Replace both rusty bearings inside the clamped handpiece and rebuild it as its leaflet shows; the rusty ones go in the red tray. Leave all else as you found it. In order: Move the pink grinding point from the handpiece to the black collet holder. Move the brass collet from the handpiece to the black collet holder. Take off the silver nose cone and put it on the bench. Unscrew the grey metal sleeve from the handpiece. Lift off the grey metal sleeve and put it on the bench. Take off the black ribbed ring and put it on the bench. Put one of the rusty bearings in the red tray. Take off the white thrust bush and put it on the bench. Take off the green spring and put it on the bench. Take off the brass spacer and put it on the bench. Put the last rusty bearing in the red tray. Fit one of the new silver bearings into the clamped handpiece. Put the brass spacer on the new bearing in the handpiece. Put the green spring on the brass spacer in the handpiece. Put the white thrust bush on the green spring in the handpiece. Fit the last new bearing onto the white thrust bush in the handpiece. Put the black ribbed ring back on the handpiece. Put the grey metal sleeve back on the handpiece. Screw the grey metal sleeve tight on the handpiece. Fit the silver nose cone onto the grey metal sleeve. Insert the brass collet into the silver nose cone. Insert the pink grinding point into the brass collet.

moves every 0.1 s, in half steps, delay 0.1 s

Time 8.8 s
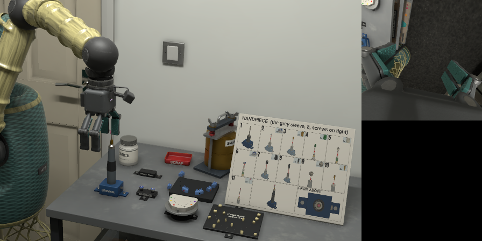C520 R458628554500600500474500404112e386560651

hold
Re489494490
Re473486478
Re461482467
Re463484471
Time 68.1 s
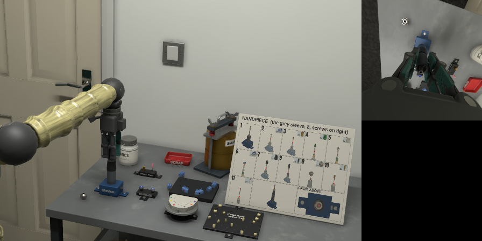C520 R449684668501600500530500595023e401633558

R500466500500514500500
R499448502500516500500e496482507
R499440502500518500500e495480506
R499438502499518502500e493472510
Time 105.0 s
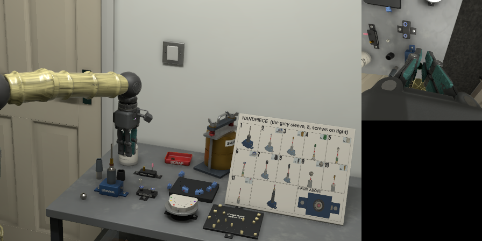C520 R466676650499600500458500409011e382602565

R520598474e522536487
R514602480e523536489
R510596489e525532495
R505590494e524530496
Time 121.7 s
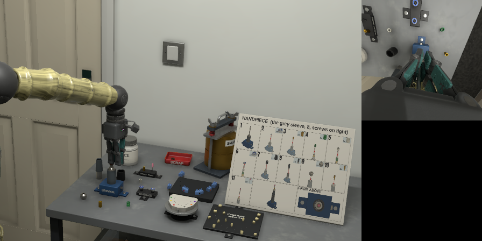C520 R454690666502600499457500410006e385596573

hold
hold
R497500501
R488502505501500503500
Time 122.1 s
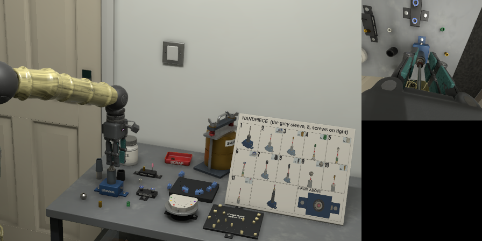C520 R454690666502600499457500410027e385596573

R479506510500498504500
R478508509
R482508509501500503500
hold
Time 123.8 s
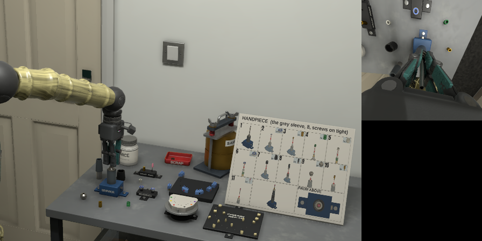C520 R449692668499600500458500409010e385596574

hold
R497474501e496500496
R497472501
hold
hold
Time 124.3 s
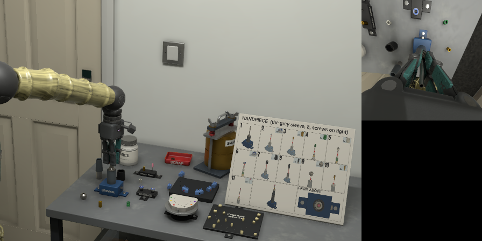C520 R449691668499600500458500409010e385596573

hold
R497468501
R497458501
R497452501
R497468501
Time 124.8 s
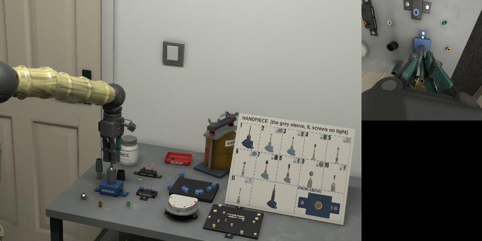C520 R449687668499600500458500409010e383595573

R497474501
R497472501
R497472501e496500496
R497476501
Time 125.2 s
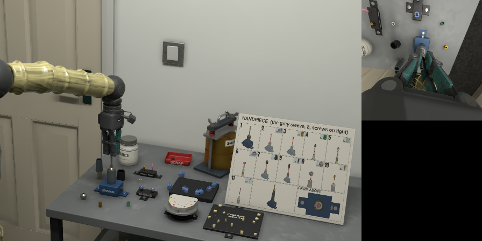C520 R449681668499600500458500409010e381593573

R497476501
R497474501
R497474501
R497474501
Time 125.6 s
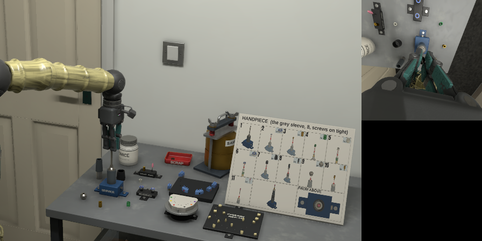C520 R449676668499600500458500409010e380593573

R497474501
R499472502
R499472502
R499472502e496498498
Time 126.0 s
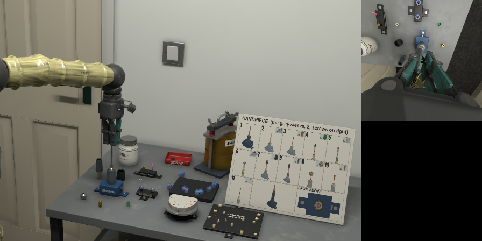C520 R449671668499600500458500409010e378591573

R504474504500498500500
R510478512500496500500
R523482529500494500500
R539486551500494500500
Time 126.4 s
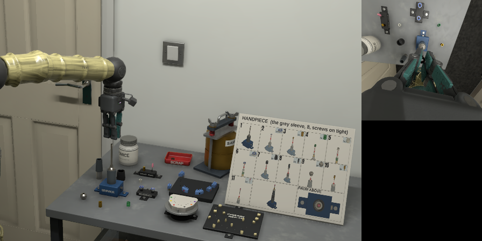C520 R450665669499600500459500409010e378590574

R555492570500494500500e552492571
R565498579500494500500e560498581
R570502584501492498500e562502587
R571506587501492498500e561506588
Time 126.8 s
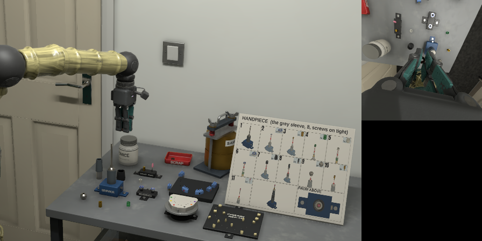C520 R461663682498600500463499407010e388588589

R568510588501494498500e560510590
R569516586501494498500e558516589
R570520584501494498500e557522588
R570522584501492498500e557530588
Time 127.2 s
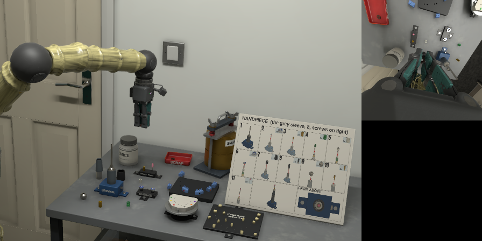C520 R476665700498600499468499405010e401591609

R568528583501492498500e554534589
R566534582501494498500e549538589
R565540581502494496500e548544588
R565546579502494496500e546550588
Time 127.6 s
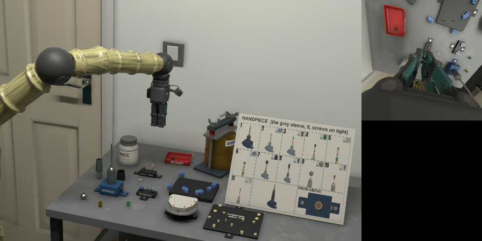C520 R490671718498600500473499404010e413598629

R562554573501494498500e545556585
R557562569501492498500e542560581
R551574563501492498500e538564572
R546582556499494497500e532566565
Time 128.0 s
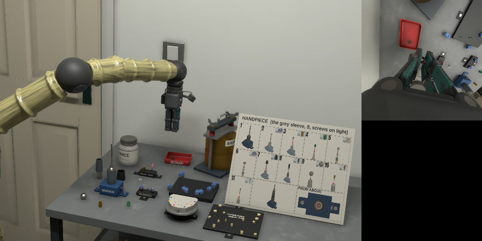C520 R504682734498600500478499402010e423610647

R536586540499494497500e530562548
R526586529501494498500
R514576516501492498500
R506564505501494498500
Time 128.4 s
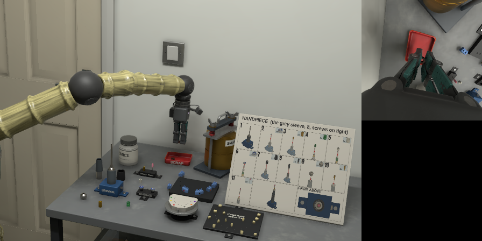C520 R511700744499600500483499401010e429624659

R502544501501496498500
R501528498
R500512500
hold
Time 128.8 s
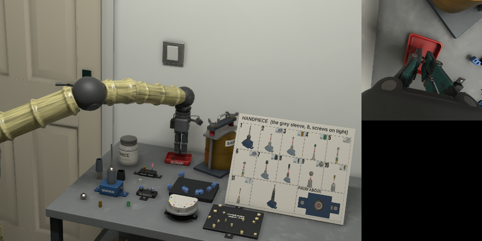C520 R512711745499600500486500401010e431628660

hold
hold
R500500500
R502502501
R506506501
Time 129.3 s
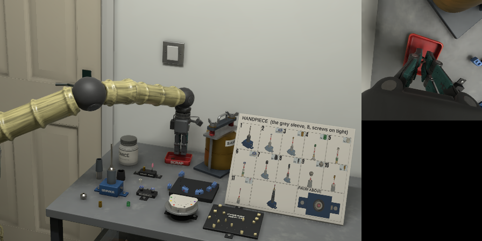C520 R512712745499600500486500401010e431628660

R504508500
R502510501
R500508500
R500510500e504510496
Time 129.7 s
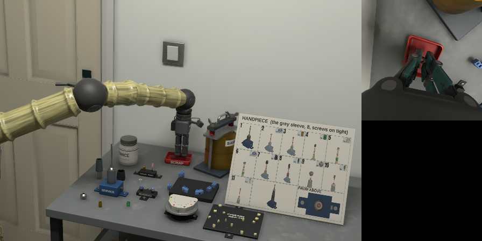C520 R513713745499600500486500401010e432629661

R500510500
R498510499
R498508499
R499510502
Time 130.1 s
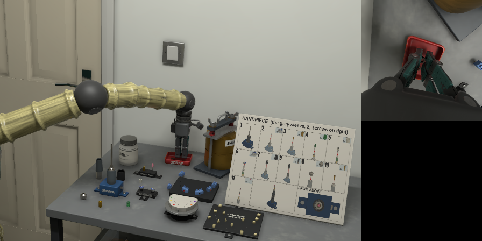C520 R513715745499600500486500401010e432631660

R499510502
R500510500
R500508500
R500508500
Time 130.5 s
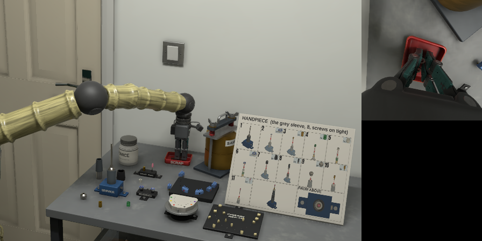C520 R513718745499600500486500401010e433632661

R499510502
R500510500
hold
R500500500
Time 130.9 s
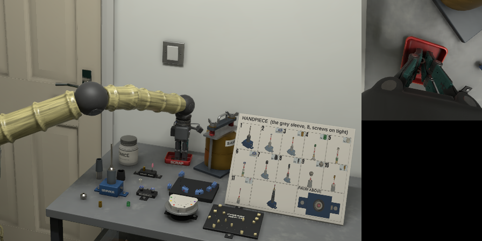C520 R513719745500600500486500401010e433632661

hold
hold
hold
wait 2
R498500499500500500513
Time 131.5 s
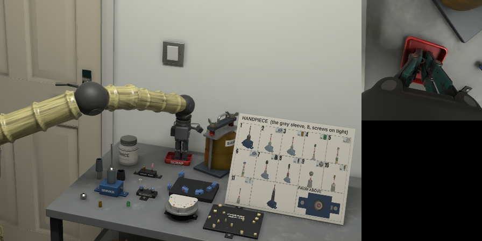C520 R513719745500600500486500401010e433632661

hold
hold
hold
hold
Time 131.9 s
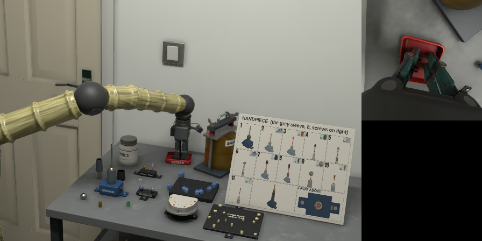C520 R513719745500600500486500401023e433632661

hold
R500486500
R499470497
R493454479500504500500
R487450455500508500504
R483456427500510500500e486454428
